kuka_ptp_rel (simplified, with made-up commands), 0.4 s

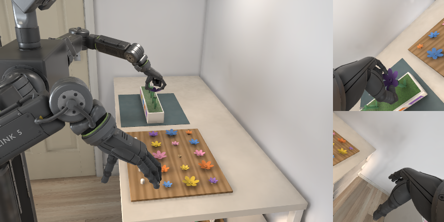R joints -63 71 91 126 87 -81 17, 360 -440 286, 0 0 -100, 100 0 0, 81, tips 13 -10 103, 18 89 104, 3 90 105, -11 90 102, -24 88 86. L joints 113 91 -120 123 60 -58 48, 453 385 151, -1 0 -100, -99 -11 1, 21, tips 14 -16 91, 14 -62 92, 5 -36 56, -8 -34 50, -18 -34 45. Torso joints 725. Base. Camera 376 -924 661, 9 90 -42, 100 -8 4

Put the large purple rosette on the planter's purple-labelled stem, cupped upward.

L: PTP_REL {A1 -0.86, A2 -0.19, A3 -0.38, A4 -0.31, A5 -0.90, A6 1.02, A7 0.55}
L: GRIP(5.9)
